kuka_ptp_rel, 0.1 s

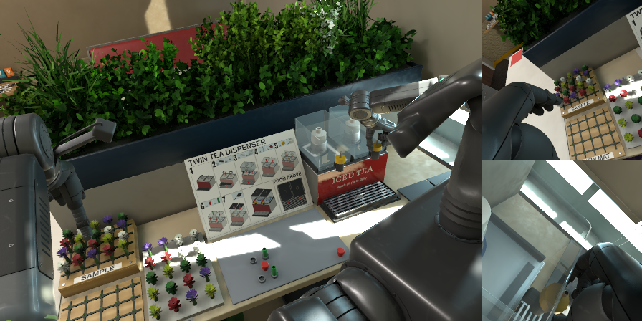R joints 112 53 -124 92 74 -98 131, 472 -439 1018, 0 -1 -100, -11 -99 1, 21, tips 16 21 125, 14 71 125, 7 45 69, -10 41 62, -22 41 56. L joints 10 114 21 94 111 -80 12, 377 464 1313, 0 0 -100, -100 0 0, 96, tips 15 12 123, 21 -106 124, 4 -106 125, -13 -107 122, -28 -104 102. Torso joints 345. Base. Camera -143 393 1670, 74 -36 -56, -51 -85 -13

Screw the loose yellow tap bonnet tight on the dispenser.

R: GRIP(23.0)
R: SET_thumb({thumb_x -6.9, thumb_y 1.3, thumb_z 0.0})
R: SET_index({index_x 6.6, index_y -1.6, index_z 0.1})
